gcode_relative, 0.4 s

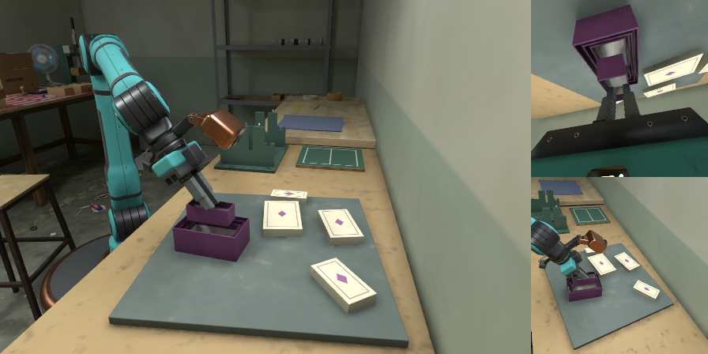R 519 -473 121, 57 -11 -81, 18 98 -1, 14. Camera 698 -1070 421, -10 92 -37, 99 11 0

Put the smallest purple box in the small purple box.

G91 G1 X-0.3 Y0.3 Z-14.0 A0.5 B-0.5 C0.0 S18.9
